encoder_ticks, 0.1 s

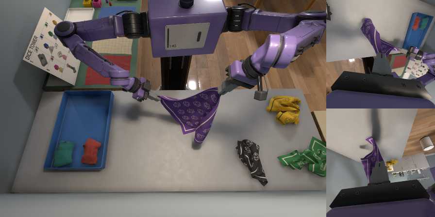R joints 140 89 36 138 -49 -57 -26, 373 -157 1027, 14 70 -70, -98 19 0, 2. L joints 121 40 88 93 95 107 15, 465 78 1224, -5 -38 -92, -16 -91 38, 2. Torso joints 775. Base. Camera 766 -151 1757, -42 2 -91, 8 100 -1
3641,3060,2460,3621,1493,1397,1752,2,3420,2500,3052,3111,3130,3270,2214,2,775,0,0,2048

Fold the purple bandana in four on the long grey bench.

3684,3061,2495,3624,1530,1276,1833,0,3414,2537,3055,3154,3140,3252,2351,1,775,0,0,2048
